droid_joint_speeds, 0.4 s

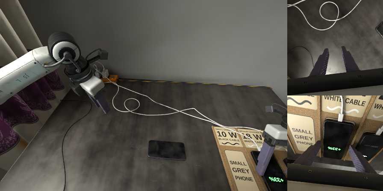R joints 82 69 -100 92 -83 96 23, 334 -424 28, -44 0 -90, 0 -100 0, 88. L joints 66 45 -57 107 -106 99 20, 483 198 130, 15 -10 -98, -57 -82 0, 40. Torso joints 302. Base. Head 5 44. Camera 152 7 525, 72 6 -69, 9 -100 0

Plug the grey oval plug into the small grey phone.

[0.03, 0.02, 0.02, 0.03, 0.01, 0.05, 0.01, 0.31, 0.00, 0.00, 0.00, 0.00, 0.00, 0.00, 0.00, 0.69, 0.000, 0.000, 0.000, 0.000, 0.00, 0.00]
